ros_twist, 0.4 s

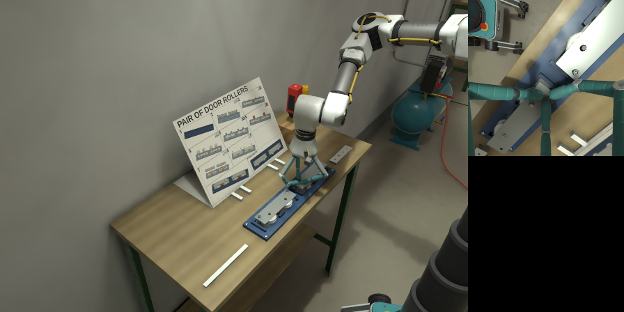R 473 -161 25, 0 0 -100, 95 -32 0, 11, tips 0 -11 167, 10 6 168, -10 6 168. Base. Camera 490 732 801, 18 -78 -60, -98 -21 -1

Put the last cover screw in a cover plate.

twist: {linear: {x: -0.022, y: -0.077, z: 0.042}, angular: {x: 0.00, y: 0.00, z: 0.43}}
gripper: {position: 0.017}
thumb: {thumb_x: 0.000, thumb_y: -0.005, thumb_z: 0.003}
index: {index_x: 0.005, index_y: 0.005, index_z: 0.000}
middle: {middle_x: -0.009, middle_y: 0.006, middle_z: 0.001}
cmd_vel: {linear: {x: 0.000, y: 0.000}, angular: {z: 0.000}}
